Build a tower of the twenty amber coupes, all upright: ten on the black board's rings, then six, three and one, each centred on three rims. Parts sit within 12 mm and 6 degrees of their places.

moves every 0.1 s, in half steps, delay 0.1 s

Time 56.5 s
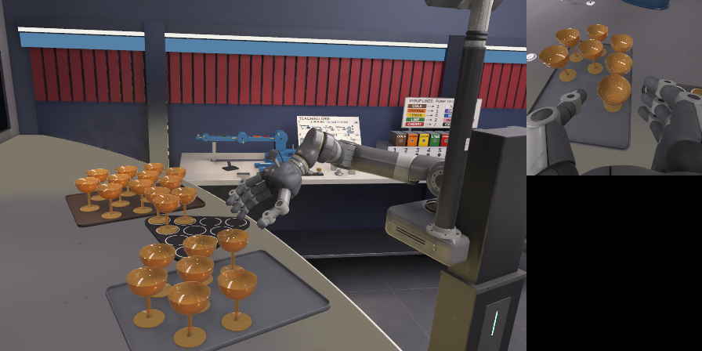C517 R496605511434557451441500581096t500439676i530558678m500559679r470558678e580592632

R470544477e480532477
R464556472e477538470
R467550477e482534476
R478534484e487524480
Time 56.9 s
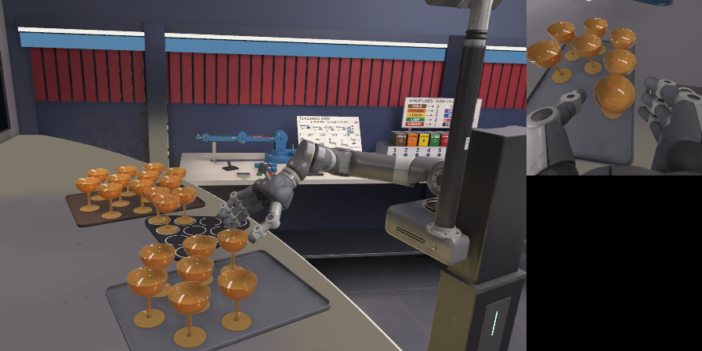C517 R489615506434558451441500580096t500439676i530558678m500559679r470558678e575599626

R487522490
hold
R500502500
hold
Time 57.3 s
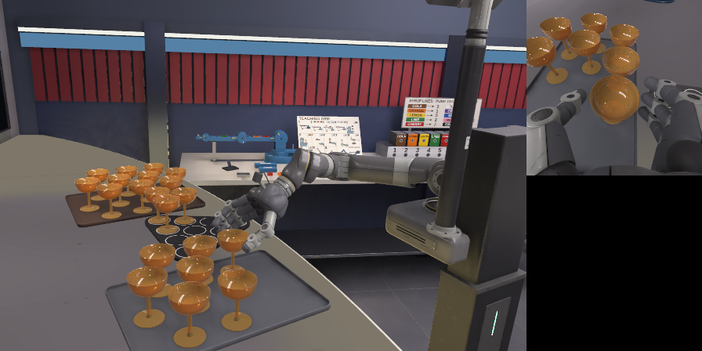C517 R487618505434557451441500581096t500439676i530558678m500559679r470558678e575601625

hold
hold
Rt500510500i500491500m500493499r500491500
Rt500511500i500489500m500489499r500489500
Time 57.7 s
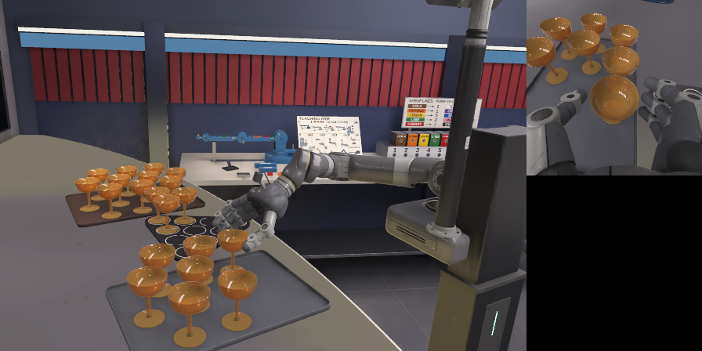C517 R487618505434557451441500581094t500441676i530557678m500558678r470557678e575601625

Ri500495500m500489500r500495500
Rt500504500i500495500m500495500r500495500
Rt500501500i500499500m500499500r500499500
Rt500505500i500496500m500497500r500496500
